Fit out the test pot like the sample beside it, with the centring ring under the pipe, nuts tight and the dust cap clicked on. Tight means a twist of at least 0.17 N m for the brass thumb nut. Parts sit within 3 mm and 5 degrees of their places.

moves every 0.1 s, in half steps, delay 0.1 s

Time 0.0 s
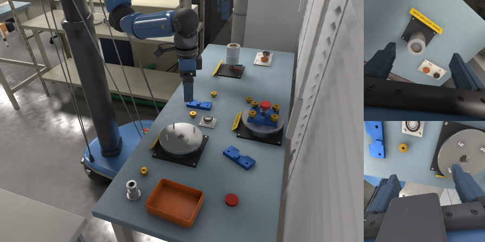C538 R503625445500600500503500400094e448579501 L544596550500600500497500600094e480560591

hold
R501498512500498500500
R501496530500494500500
R499492562498486500500
R500490595500476500500
R500488615500470500500
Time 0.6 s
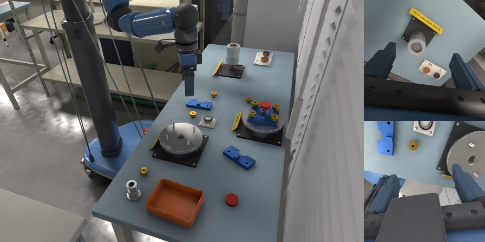C538 R503624455500600500511500401094e445580505 L545596550500600500497500600094e480560591

R499490619500468500500
R497494598502472500500
R499500566502480500500
R500504534502488500500
R501502512
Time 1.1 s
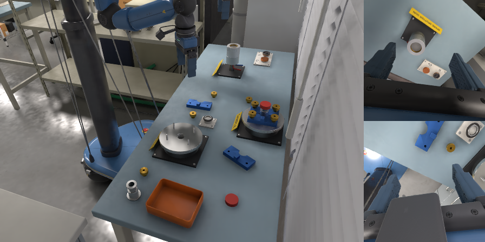C538 R503622480500600499535499406094e434581514 L544596551500600500497500600094e480560591

hold
R500500500
hold
B500498499
B501492495
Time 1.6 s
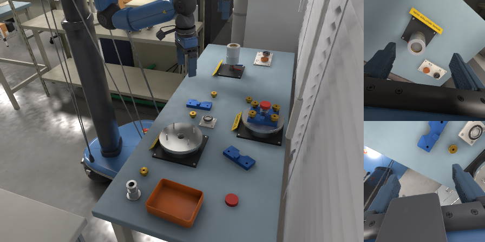C538 R503622480500600500536500407094e433581515 L545596550500600500497500600094e480560591

B503484490
B504476486
B505468482
L501500490 B505462477
B506456473
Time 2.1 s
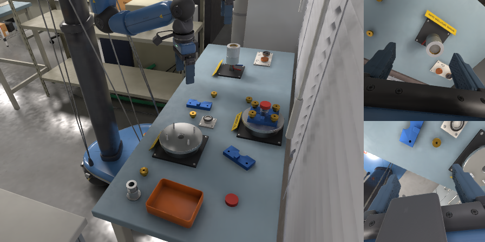C538 R501622464500600500531500405094e433581504 L546596532500600500502500600094e483560578

B507451471
B507447469
B507444466
B507442464
B508440464
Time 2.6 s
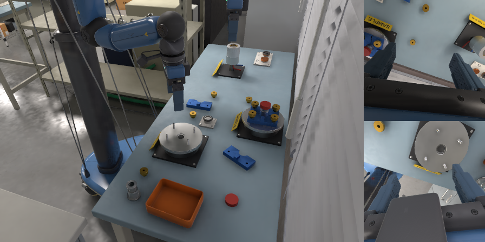C538 R491622425500600500519500402094e429581474 L544596487500600500514500599094e487560542

B508440464
B508441464
B507443465
B507446467
B507450470
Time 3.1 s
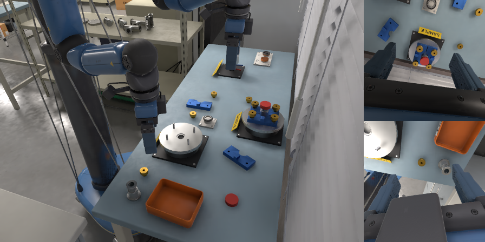C538 R475623382500600500505500400094e420581440 L536596437500600500527500596094e487560499

B506455473
B505460476
B505467480
B504474484
B503482489
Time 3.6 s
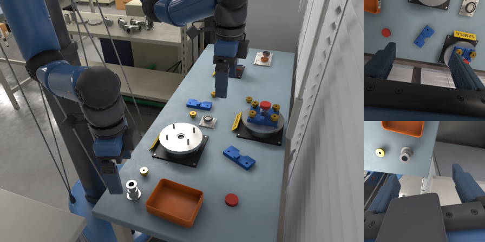C538 R461623355500600501496501400094e411581416 L526596403500600501536499593094e484560468

B502490494
hold
hold
hold
hold
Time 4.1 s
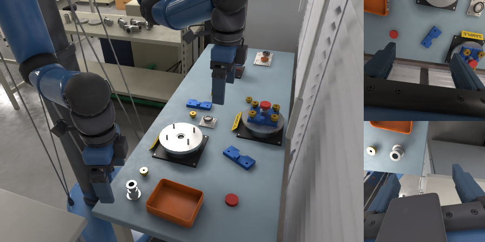C538 R459622351500600500495500400094e409581411 L525596398500600500538500593094e482560462

hold
hold
hold
hold
hold
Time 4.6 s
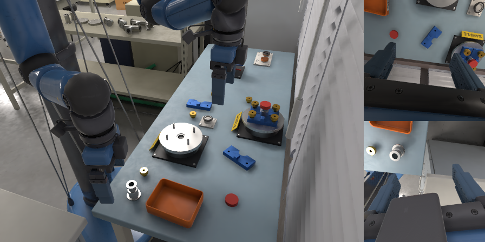C538 R458622351500600500495500400094e409581411 L525596398500600500538500593094e482560462

hold
R500506502e500506500 L500506502e500506500
R500522500e500522500 L500522500e500522500
R500536498e500536500 L498536498e500536500
R500540498e500542500 L500540498e500542500
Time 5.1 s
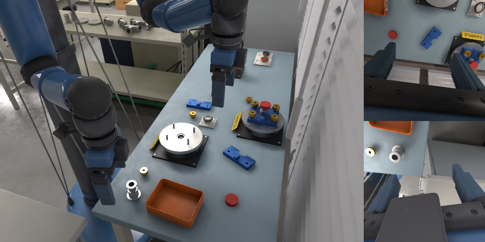C538 R458626351500600500495500400094e409583411 L525599398500600500538500593094e482563462

R500536500e500540500 L500536500e500540500
R500522502e500528500 L500522502e500526500
L500506502
hold
R498500500
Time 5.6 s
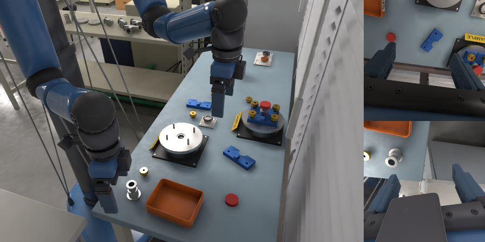C538 R459632351500600500495500400094e409591411 L525606398500600500538500593094e482571462

hold
hold
L499512514500500500460
R500498500 L497526532500498500500
L496544560
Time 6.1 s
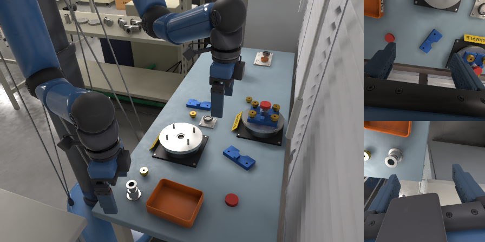C538 R458632351500600500495500400094e409591411 L525608400500600500538500593094e482571463

L493558582498502500500
L492572598
L491576604500502500500
L493580606502502500500
L493580604
